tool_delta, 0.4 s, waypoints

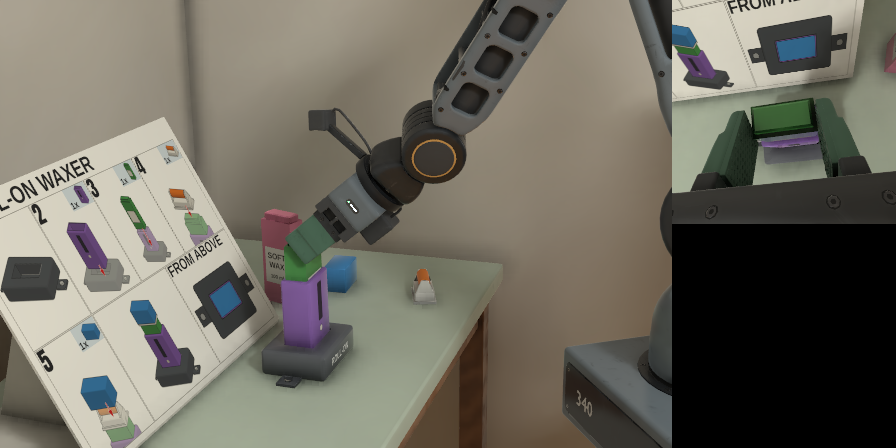R -39 411 1226, -72 64 25, 34 1 94, 49. Base. Camera 569, -1 31 95, 100 3 0

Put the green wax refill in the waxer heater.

R486500512499501500490
